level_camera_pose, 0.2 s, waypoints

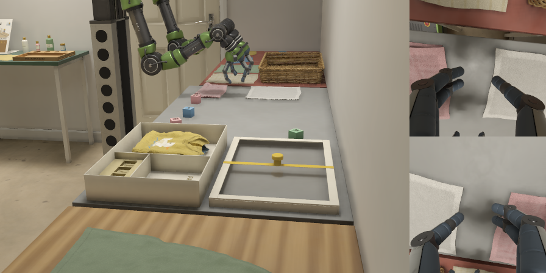R 135 472 2221, 5 100 -1, -100 5 -6, 46, tips 0 -32 146, 12 31 147, -12 31 147. L 174 470 2391, 4 100 -1, 98 -4 -19, 46, tips 0 32 146, 12 -30 147, -12 -31 147. Base. Camera 560, -1 32 95, 100 3 0
R534618805505600499400505494046t500500500i500500500m500500500 L543618848504600499598496481046t500500500i500500500m500500500 B500500500

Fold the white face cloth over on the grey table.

R546618803502600499400502495046m500499500 L556618845501600499598499481046
